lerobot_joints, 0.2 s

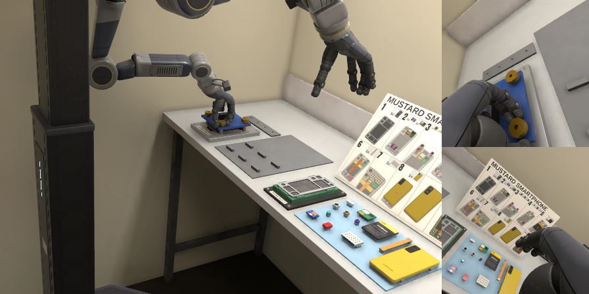R joints -6 102 87 118 -67 -100 -110, 355 -416 381, 0 0 -100, 100 0 0, 96, tips 15 -12 123, 21 106 124, 4 106 125, -13 107 122, -28 104 102. L joints -39 -2 27 92 -16 -56 30, 459 169 58, 0 0 -100, -98 -22 0, 28, tips 15 -25 124, 23 -68 125, 7 -69 125, -10 -40 66, -21 -40 59. Torso joints 752. Base. Camera -397 -1120 679, 51 75 -42, 85 -51 10
{"right_j1.pos": -5.8, "right_j2.pos": 102.1, "right_j3.pos": 87.3, "right_j4.pos": 118.0, "right_j5.pos": -67.4, "right_j6.pos": -100.3, "right_j7.pos": -110.0, "right_grip.pos": 100, "right_thumb_x.pos": 15.0, "right_thumb_y.pos": -12.1, "right_thumb_z.pos": 123.1, "right_index_x.pos": 21.1, "right_index_y.pos": 105.7, "right_index_z.pos": 124.2, "right_middle_x.pos": 4.0, "right_middle_y.pos": 106.3, "right_middle_z.pos": 125.3, "right_ring_x.pos": -12.5, "right_ring_y.pos": 106.7, "right_ring_z.pos": 121.6, "right_little_x.pos": -28.1, "right_little_y.pos": 104.4, "right_little_z.pos": 102.2, "left_j1.pos": -39.3, "left_j2.pos": -2.4, "left_j3.pos": 27.3, "left_j4.pos": 91.5, "left_j5.pos": -16.4, "left_j6.pos": -56.4, "left_j7.pos": 30.3, "left_grip.pos": 29, "left_thumb_x.pos": 14.8, "left_thumb_y.pos": -25.5, "left_thumb_z.pos": 124.1, "left_index_x.pos": 23.3, "left_index_y.pos": -68.5, "left_index_z.pos": 125.5, "left_middle_x.pos": 6.5, "left_middle_y.pos": -69.1, "left_middle_z.pos": 124.9, "left_ring_x.pos": -10.3, "left_ring_y.pos": -40.3, "left_ring_z.pos": 65.7, "left_little_x.pos": -21.5, "left_little_y.pos": -39.9, "left_little_z.pos": 59.0, "t1.pos": 752.0, "forward.pos": 0.0, "left.pos": 0.0, "turn_left.pos": 0.0}

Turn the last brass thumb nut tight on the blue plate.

{"right_j1.pos": -5.7, "right_j2.pos": 102.1, "right_j3.pos": 87.3, "right_j4.pos": 117.9, "right_j5.pos": -67.4, "right_j6.pos": -100.3, "right_j7.pos": -109.9, "right_grip.pos": 100, "right_thumb_x.pos": 14.9, "right_thumb_y.pos": -12.0, "right_thumb_z.pos": 123.1, "right_index_x.pos": 21.1, "right_index_y.pos": 105.6, "right_index_z.pos": 124.3, "right_middle_x.pos": 3.9, "right_middle_y.pos": 106.3, "right_middle_z.pos": 125.3, "right_ring_x.pos": -12.6, "right_ring_y.pos": 106.7, "right_ring_z.pos": 121.6, "right_little_x.pos": -28.2, "right_little_y.pos": 104.3, "right_little_z.pos": 102.2, "left_j1.pos": -41.2, "left_j2.pos": 2.9, "left_j3.pos": 23.6, "left_j4.pos": 87.1, "left_j5.pos": -32.3, "left_j6.pos": -68.8, "left_j7.pos": 59.5, "left_grip.pos": 30, "left_thumb_x.pos": 15.1, "left_thumb_y.pos": -25.1, "left_thumb_z.pos": 124.2, "left_index_x.pos": 23.7, "left_index_y.pos": -68.4, "left_index_z.pos": 125.5, "left_middle_x.pos": 6.5, "left_middle_y.pos": -69.1, "left_middle_z.pos": 125.4, "left_ring_x.pos": -10.4, "left_ring_y.pos": -40.3, "left_ring_z.pos": 65.2, "left_little_x.pos": -21.3, "left_little_y.pos": -39.4, "left_little_z.pos": 59.6, "t1.pos": 751.9, "forward.pos": 0.0, "left.pos": 0.0, "turn_left.pos": 0.0}
